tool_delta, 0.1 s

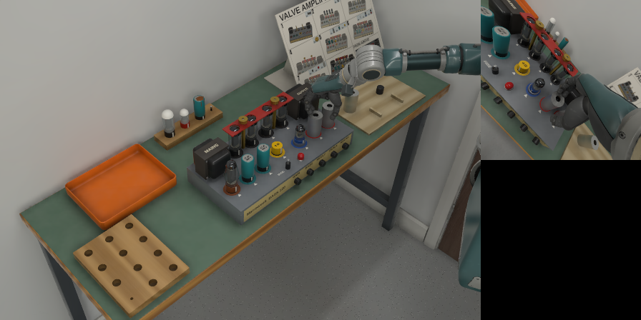R 229 1030 1233, 0 100 1, -88 -1 48, 49, tips 14 15 124, 24 79 125, 6 79 125, -10 41 61, -22 40 55. Base. Camera 1175, 0 70 71, 100 0 0

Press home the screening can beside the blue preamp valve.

R501486501500500500501t500499500i500500500m500499500r500498502l500500505 B500500500
